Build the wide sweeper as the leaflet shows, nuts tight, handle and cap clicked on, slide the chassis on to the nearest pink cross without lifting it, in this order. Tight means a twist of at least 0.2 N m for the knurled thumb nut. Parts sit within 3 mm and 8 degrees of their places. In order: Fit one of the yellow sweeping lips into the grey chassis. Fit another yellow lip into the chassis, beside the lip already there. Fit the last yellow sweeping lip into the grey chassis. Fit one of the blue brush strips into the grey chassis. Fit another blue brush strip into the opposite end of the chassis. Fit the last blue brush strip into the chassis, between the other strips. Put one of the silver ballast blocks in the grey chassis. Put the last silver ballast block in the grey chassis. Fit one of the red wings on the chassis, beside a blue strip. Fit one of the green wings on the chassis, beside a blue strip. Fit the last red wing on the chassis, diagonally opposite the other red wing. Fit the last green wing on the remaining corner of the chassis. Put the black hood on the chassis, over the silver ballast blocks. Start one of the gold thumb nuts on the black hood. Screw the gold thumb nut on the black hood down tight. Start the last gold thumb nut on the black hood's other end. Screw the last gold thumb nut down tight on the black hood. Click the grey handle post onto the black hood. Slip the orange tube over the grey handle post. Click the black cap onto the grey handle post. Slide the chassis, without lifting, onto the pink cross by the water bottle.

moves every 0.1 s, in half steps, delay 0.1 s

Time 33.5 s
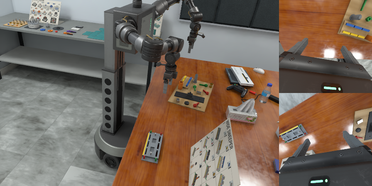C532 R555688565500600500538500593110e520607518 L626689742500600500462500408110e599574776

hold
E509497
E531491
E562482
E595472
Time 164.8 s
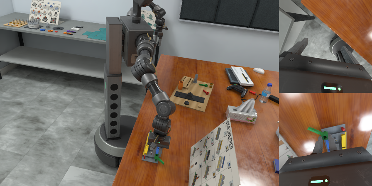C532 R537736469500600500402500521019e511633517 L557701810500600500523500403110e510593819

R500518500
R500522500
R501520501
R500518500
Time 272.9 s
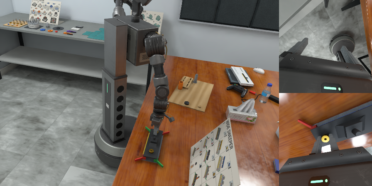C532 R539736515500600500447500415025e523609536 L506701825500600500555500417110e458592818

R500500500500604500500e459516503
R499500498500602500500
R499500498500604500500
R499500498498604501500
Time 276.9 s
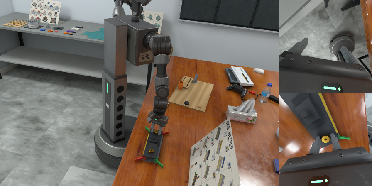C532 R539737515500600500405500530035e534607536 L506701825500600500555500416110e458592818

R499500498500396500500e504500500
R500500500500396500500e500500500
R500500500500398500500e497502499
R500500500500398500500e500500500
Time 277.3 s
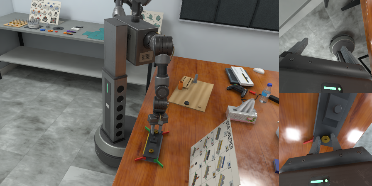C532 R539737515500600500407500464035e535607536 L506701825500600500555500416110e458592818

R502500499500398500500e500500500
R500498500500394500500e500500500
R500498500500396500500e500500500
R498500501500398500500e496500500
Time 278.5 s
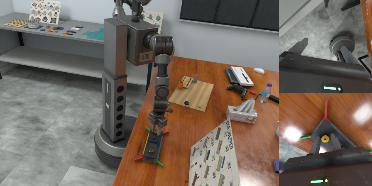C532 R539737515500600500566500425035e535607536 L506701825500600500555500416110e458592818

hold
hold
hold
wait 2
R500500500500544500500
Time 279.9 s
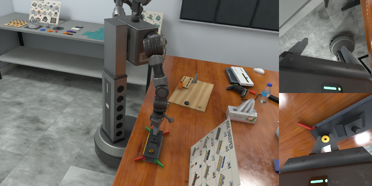C532 R539737515500600500439500421025e521610536 L506701825500600500555500417110e458592818

R499500498500606500500
R499500498500604500500
R499500498500602500500
R500500500500602500500e487508502
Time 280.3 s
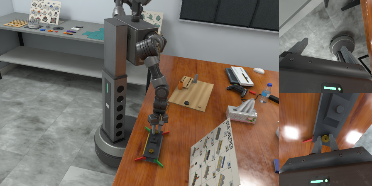C532 R539737515500600500401500487025e513614537 L506701825500600500555500417110e458592818

R500500500500604500500
R500500500500604500500e500500500
R500500500500602500500
R498500501500602500500e500500500
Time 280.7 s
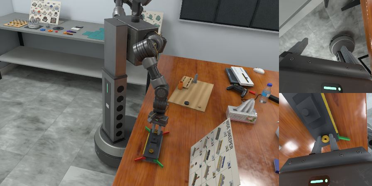C532 R539737515500600500420500560025e511615537 L505701825500600500555500417110e458592818

R500500500500604500500e506498499
R498500501500604500500e506498499
R500500500500604500500e496504500
R500500500500602500500e500500500
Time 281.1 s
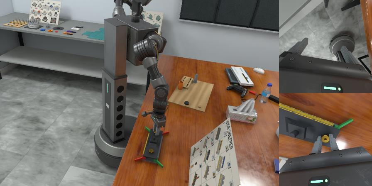C532 R539737515500600500484500599025e512615537 L506701825500600500555500417110e458592818

R500500500500604500500
R500500500500604500500e500502500
R500500500500606500500e506496499
R500500500500604500500e502500499
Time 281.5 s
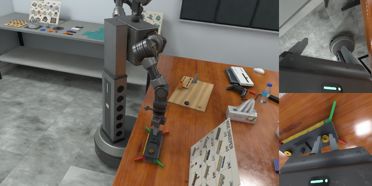C532 R539737515500600500550500587025e511615537 L506701825500600500555500416110e458592818

R501502502500604500500
R501502502500604500500
R501502502502596499510e481516503
R501502502502562499500
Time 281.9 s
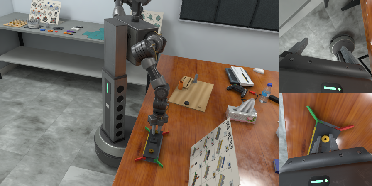C532 R539737515500600500598500518025e508618538 L506701825500600500555500416110e458592818

R501500502500522500500
R500500500
R499500498500492500500
R500500500500456500500
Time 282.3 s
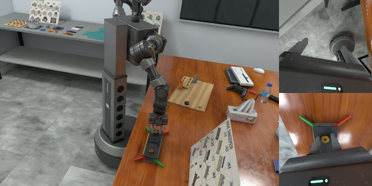C532 R539737515500600500600500499035e508618538 L506701825500600500555500417110e458592818

R500500500500418500500
R500500500500400500500
R500500500500398500500
R500500500500396500500
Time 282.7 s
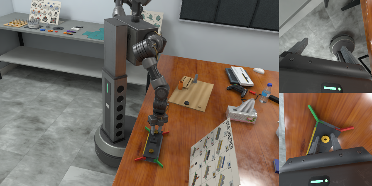C532 R539737515500600500588500548035e512615537 L506701825500600500555500416110e458592818

R500500500500396500500
R500498500500396500500
R500500500500398500500
R498500501500396500500
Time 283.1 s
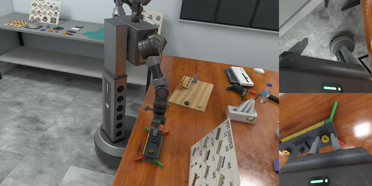C532 R539737515500600500529500596035e519611536 L506701825500600500555500416110e458592818

R500500500500396500500
R500500500500398500500
R500500500500398500500
R500500500500396500500
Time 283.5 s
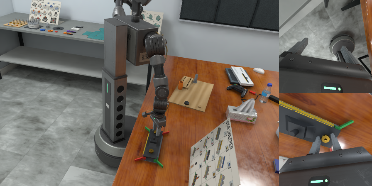C532 R539737515500600500446500584035e528608536 L506701825500600500555500416110e458592818

R500500500500396500500
R500500500500396500500
R500498500500396500500e522496500
R500500500500396500500e504498500
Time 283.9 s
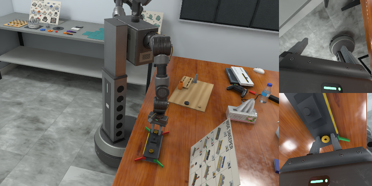C532 R539737515500600500402500522035e535607536 L506701825500600500555500416110e458592818

R500500500500396500500e496500500
R500500500500396500500e496500500
R500500500500396500500e498500501
R500500500500396500500e500500500
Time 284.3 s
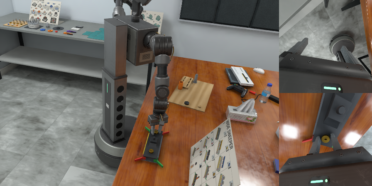C532 R539737515500600500410500456035e534607536 L506701825500600500555500416110e458592818

R500500500500396500500e500500500
R500500500500396500500e500500500
R500500500500396500500e500500500
R500498500500396500500e496500500
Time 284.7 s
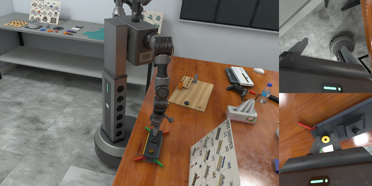C532 R539737515500600500467500406035e535607536 L506701825500600500555500416110e458592818

R500500500500396500500e496500500
R500500500500396500500e500500500
R498500501500404500500e500500500
R500500500500438500500
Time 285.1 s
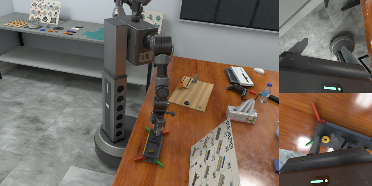C532 R539737515500600500543500410035e534607536 L506701825500600500555500416110e458592818

R500500500
hold
R500500500500500500466
hold
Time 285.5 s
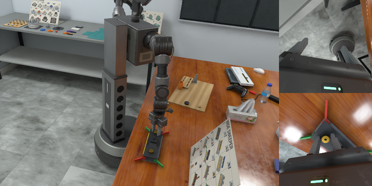C532 R539737515500600500566500424035e535607536 L506701825500600500555500416110e458592818

hold
hold
hold
hold
R500500500500544500500
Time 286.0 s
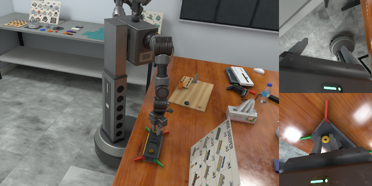C532 R539737515500600500566499425025e535607536 L506701825500600500555500416110e458592818

R500500500500586500500
R500500500502604499500e458506501
R500500500502604499500
R500500500500604500500
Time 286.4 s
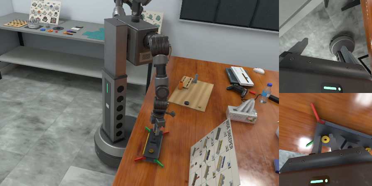C532 R539737515500600500511500401025e527608536 L506701825500600500555500416110e458592818

R500500500500604500500
R500500500500604500500e459514503
R500500500500604500500
R500500500500604500500
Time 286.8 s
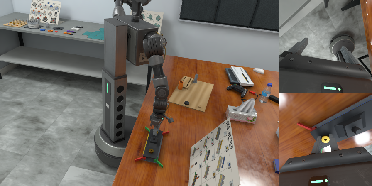C532 R539737515500600500438500422025e519611536 L506701825500600500555500416110e458592818

R500500500500602500500
R501500502500604500500
R501500502500604500500
R500500500500604500500e483510502
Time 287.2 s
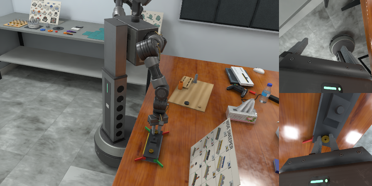C532 R539737515500600500401500487025e513615537 L506701825500600500555500416110e458592818

R500500500500604500500
R500500500500604500500e498500501
R500500500500604500500e504496500
R500500500500602500500e504496500
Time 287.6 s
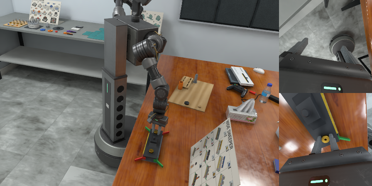C532 R539737515500600500420500560025e512615537 L505701825500600500555500417110e458592818

R500500500500602500500e496504500
R500500500500604500500e500500500
R502500499500604500500
R502500499500604500500e500500500
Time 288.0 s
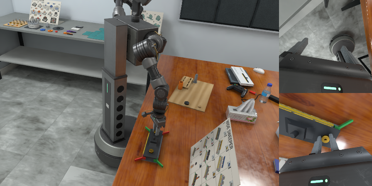C532 R539737515500600500484500599025e511616537 L505701825500600500555500416110e458592818

R500500500500604500500e506496499
R500500500500604500500e500498500
R500500500500604500500e500500500
R500500500500604500500e500500500
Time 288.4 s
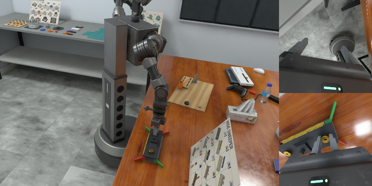C532 R539737515500600500550500587025e512615537 L506701825500600500555500416110e458592818

R500500500500604500500
R499500498500606500500
R499500498500598500510
R499500498500560500509e494506501
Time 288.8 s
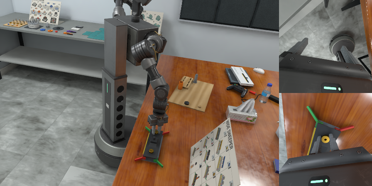C532 R539737515500600500598500518025e507619538 L506701825500600500555500416110e458592818

R500500500500522500500
hold
R501500502500492500500
R500500500500456500500
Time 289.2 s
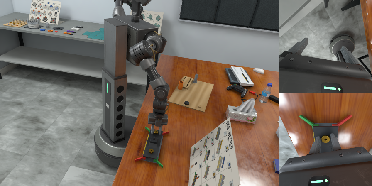C532 R539737515500600500600500500034e508618538 L506701825500600500555500416110e458592818

R500500500500418500500
R500500500500400500500
R500498500500398500500
R500498500500396500500
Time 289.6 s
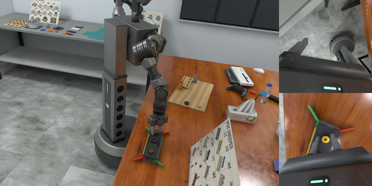C532 R539737515500600500583500556034e513614537 L506701825500600500555500416110e458592818

R500500500500396500500
R498500501500396500500
R500498500500396500500
R500498500500396500500
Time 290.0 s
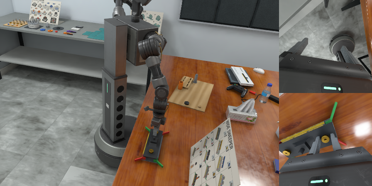C532 R539737515500600500520500598034e520611536 L506701825500600500555500416110e458592818

R500500500500396500500
R500500500500396500500
R500498500500398500500
R500498500500396500500
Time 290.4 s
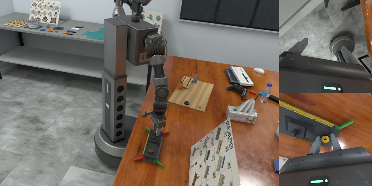C532 R539737515500600500445500583034e528608536 L506701825500600500555500416110e458592818

R500500500500398500500
R501500502500396500500
R500498500500398500500e521494501
R500498500500396500500e503498501
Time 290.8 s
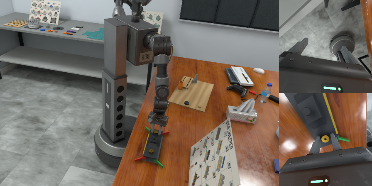C532 R539737515500600500405500531034e534607536 L506701825500600500555500416110e458592818

R500500500499398498500e496500500
R498500501500396500500e500500500
R497500499500396500500e500500500
R502500499500396500500e500500500
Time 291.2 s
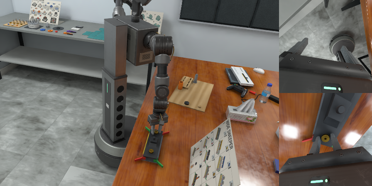C532 R539737515500600500410500456034e535607536 L505701825500600500555500416110e458592818

R502498499500396500500e500498500
R500498500500396500500e500498500
R498500501500396500500e500500500
R500500500500398500500e500500500
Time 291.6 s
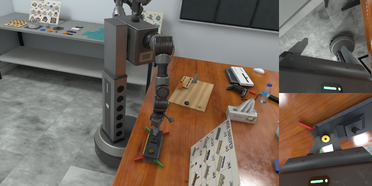C532 R539736515500600500477500403034e535607536 L506701825500600500555500416110e458592818

R500498500500396500500e500500500
R500498500500394500500e500500500
R500500500500404500500e500500500
R500500500500440500500
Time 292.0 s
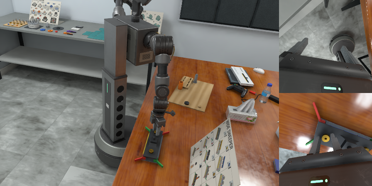C532 R539736515500600500551500414034e535606536 L506701825500600500555500416110e458592818

hold
hold
R500500500500500500466
hold
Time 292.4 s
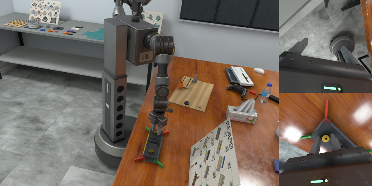C532 R539736515500600500566500425034e536606536 L506701825500600500555500416110e458592818

hold
hold
hold
hold
R500504500e490506498
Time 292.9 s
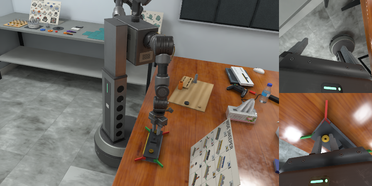C532 R539736515500600500566500425025e536606536 L506701825500600500555500416110e458592818

R500508500502508499500e483510497
R500510500502542499500e474512497
R500510500500578500500e466512499
R500510500500596500500
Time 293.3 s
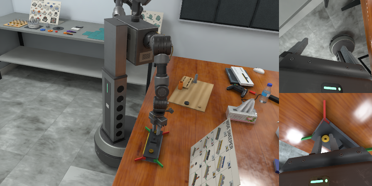C532 R539736515500600500549500413025e531607536 L505702825500600500555500417110e458592818

R500510500500600500500
R500510500500600500500
R500510500502600499500
R500510500502602499500
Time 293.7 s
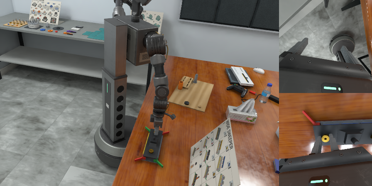C532 R539736515500600499478499403025e524609536 L505702825500600500555500417110e458592818

R500510500500600500500e458522501
R500510500500600500500
R500510500500600500500
R500510500500600500500
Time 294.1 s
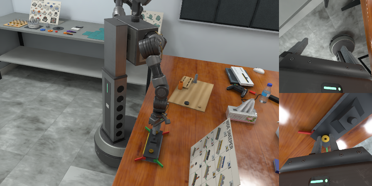C532 R539736515500600500418500443025e516612537 L505701825500600500555500416110e458592818

R500510500502600499500
R500510500502600499500e480518501
R500510500500600500500e493514499
R500510500500600500500e499508498
